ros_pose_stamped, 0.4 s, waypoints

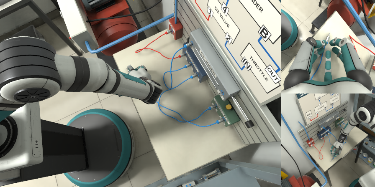R 510 201 48, -24 65 -72, 97 12 -22, 25, tips 0 -20 146, 19 -6 147, 12 17 147, -12 17 147, -19 -6 147. Camera 594 -171 884, -8 31 -95, 96 -23 -16
pose: {position: {x: 0.5099, y: 0.2015, z: 0.0477}, orientation: {x: -0.643, y: -0.668, z: -0.162, w: 0.337}}
gripper: {position: 0.0248}
thumb: {thumb_x: 0.0000, thumb_y: -0.0202, thumb_z: 0.1464}
index: {index_x: 0.0194, index_y: -0.0062, index_z: 0.1467}
middle: {middle_x: 0.0121, middle_y: 0.0166, middle_z: 0.1467}
ring: {ring_x: -0.0118, ring_y: 0.0167, ring_z: 0.1468}
little: {little_x: -0.0191, little_y: -0.0059, little_z: 0.1466}

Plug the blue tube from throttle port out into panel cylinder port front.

pose: {position: {x: 0.5026, y: 0.2198, z: 0.0250}, orientation: {x: -0.643, y: -0.668, z: -0.163, w: 0.336}}
gripper: {position: 0.0252}
thumb: {thumb_x: 0.0000, thumb_y: -0.0197, thumb_z: 0.1464}
index: {index_x: 0.0193, index_y: -0.0062, index_z: 0.1462}
middle: {middle_x: 0.0122, middle_y: 0.0170, middle_z: 0.1468}
ring: {ring_x: -0.0121, ring_y: 0.0161, ring_z: 0.1470}
little: {little_x: -0.0195, little_y: -0.0059, little_z: 0.1468}
